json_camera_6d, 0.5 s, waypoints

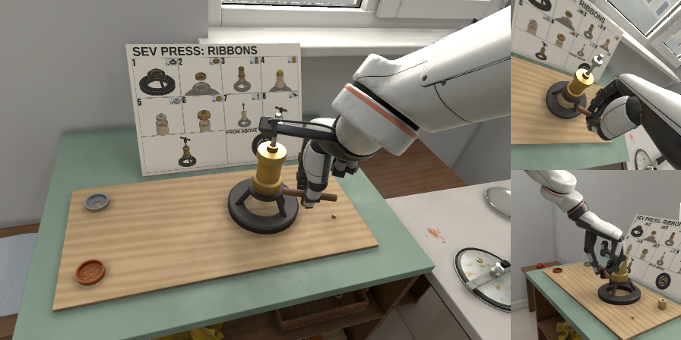R 99 39 597, -10 75 65, 11 -64 76, 13, tips 22 47 176, 34 81 178, 8 82 178, -14 61 80, -31 59 72. Camera 559, 10 -75 -65
{"arm": {"position": [0.099, 0.039, 0.597], "rotation": [-0.989, -0.146, 0.023, 0.112, -0.644, 0.756], "gripper": 0.013, "thumb": [0.022, 0.047, 0.176], "index": [0.034, 0.081, 0.178], "middle": [0.008, 0.082, 0.178], "ring": [-0.014, 0.061, 0.080], "little": [-0.031, 0.059, 0.072]}}

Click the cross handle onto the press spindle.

{"arm": {"position": [0.092, -0.041, 0.553], "rotation": [-0.989, 0.001, -0.146, -0.111, -0.652, 0.750], "gripper": 0.000, "thumb": [0.024, 0.075, 0.166], "index": [0.031, 0.068, 0.173], "middle": [0.008, 0.067, 0.171], "ring": [-0.015, 0.061, 0.080], "little": [-0.030, 0.059, 0.073]}}
